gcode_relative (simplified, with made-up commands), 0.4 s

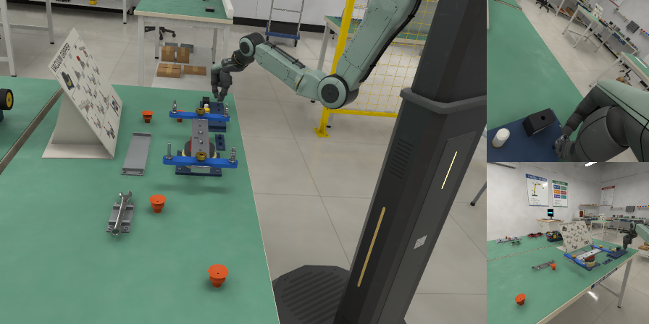R 656 152 858, 4 0 -100, 100 4 4, 0, tips 20 43 149, 22 71 150, 8 52 81, -13 49 71. Base. Camera -626 1004 1432, 69 -54 -48, -56 -82 11

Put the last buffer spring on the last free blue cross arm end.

G91 G1 X-12.8 Y12.9 Z42.1 A0.0 B0.0 C5.1 S0.0
M100 (middle) 0.0 1.0 -1.3
M100 (ring) 0.0 0.8 -0.9
